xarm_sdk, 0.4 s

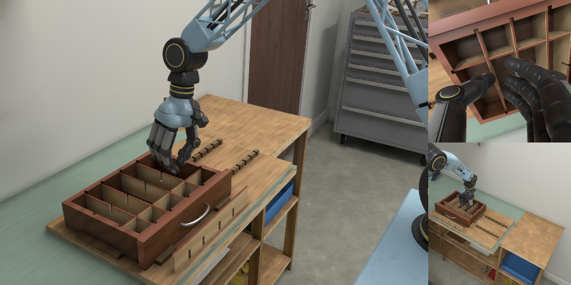R 722 -24 142, 4 15 -99, 27 95 15, 12, tips 0 -19 176, 30 17 178, 0 17 178, -30 17 178. Base. Camera 60 725 700, 52 -73 -45, -81 -59 1
arm.set_servo_cartesian([721.8, -23.8, 141.6, 171.4, -0.2, 164.2])
arm.set_gripper_position(67)
arm.move_thumb(0.0, -18.6, 175.8)
arm.move_index(30.3, 16.8, 178.0)
arm.move_middle(0.0, 16.7, 178.4)
arm.move_ring(-30.3, 16.5, 178.0)
base.move(0.0, 0.0, 0.0)

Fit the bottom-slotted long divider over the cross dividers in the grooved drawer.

arm.set_servo_cartesian([678.4, -10.9, 142.6, 169.2, -0.4, 147.9])
arm.set_gripper_position(73)
arm.move_thumb(0.0, -19.2, 175.8)
arm.move_index(30.3, 16.2, 178.0)
arm.move_middle(0.0, 16.9, 178.4)
arm.move_ring(-30.3, 15.9, 178.0)
